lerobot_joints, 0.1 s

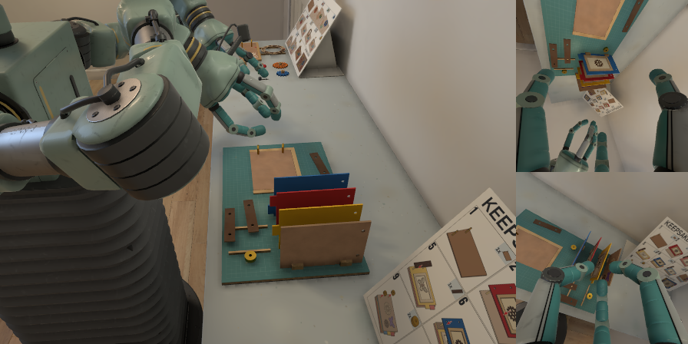R joints 109 31 -82 133 -157 126 -36, 485 -103 305, 72 0 -69, 0 -100 0, 27, tips 0 -22 146, 18 11 147, -18 11 146. L joints 76 46 -45 137 -133 103 99, 446 108 279, 49 -52 -70, 69 72 -5, 142, tips 0 82 147, 71 -41 147, -71 -41 147. Torso joints 318. Base. Camera 442 -667 626, 4 79 -62, 100 -7 -2
{"right_j1.pos": 108.6, "right_j2.pos": 31.1, "right_j3.pos": -81.8, "right_j4.pos": 133.5, "right_j5.pos": -156.7, "right_j6.pos": 126.4, "right_j7.pos": -36.3, "right_grip.pos": 19, "right_thumb_x.pos": 0.0, "right_thumb_y.pos": -21.7, "right_thumb_z.pos": 146.3, "right_index_x.pos": 18.1, "right_index_y.pos": 10.7, "right_index_z.pos": 146.5, "right_middle_x.pos": -18.2, "right_middle_y.pos": 10.6, "right_middle_z.pos": 146.5, "left_j1.pos": 75.6, "left_j2.pos": 46.1, "left_j3.pos": -44.7, "left_j4.pos": 136.7, "left_j5.pos": -133.4, "left_j6.pos": 103.3, "left_j7.pos": 99.2, "left_grip.pos": 100, "left_thumb_x.pos": 0.0, "left_thumb_y.pos": 82.0, "left_thumb_z.pos": 146.6, "left_index_x.pos": 71.0, "left_index_y.pos": -41.0, "left_index_z.pos": 146.6, "left_middle_x.pos": -71.1, "left_middle_y.pos": -41.0, "left_middle_z.pos": 146.6, "t1.pos": 317.5, "forward.pos": 0.0, "left.pos": 0.0, "turn_left.pos": 0.0}

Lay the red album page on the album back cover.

{"right_j1.pos": 108.6, "right_j2.pos": 31.0, "right_j3.pos": -81.8, "right_j4.pos": 133.4, "right_j5.pos": -156.7, "right_j6.pos": 126.4, "right_j7.pos": -36.3, "right_grip.pos": 19, "right_thumb_x.pos": 0.0, "right_thumb_y.pos": -22.5, "right_thumb_z.pos": 147.0, "right_index_x.pos": 18.4, "right_index_y.pos": 11.0, "right_index_z.pos": 146.6, "right_middle_x.pos": -18.4, "right_middle_y.pos": 10.9, "right_middle_z.pos": 146.6, "left_j1.pos": 75.6, "left_j2.pos": 46.1, "left_j3.pos": -44.8, "left_j4.pos": 136.5, "left_j5.pos": -133.4, "left_j6.pos": 103.3, "left_j7.pos": 99.2, "left_grip.pos": 100, "left_thumb_x.pos": 0.0, "left_thumb_y.pos": 82.0, "left_thumb_z.pos": 146.6, "left_index_x.pos": 71.1, "left_index_y.pos": -41.0, "left_index_z.pos": 146.5, "left_middle_x.pos": -71.1, "left_middle_y.pos": -41.0, "left_middle_z.pos": 146.5, "t1.pos": 292.6, "forward.pos": 0.1, "left.pos": -0.1, "turn_left.pos": 0.0}
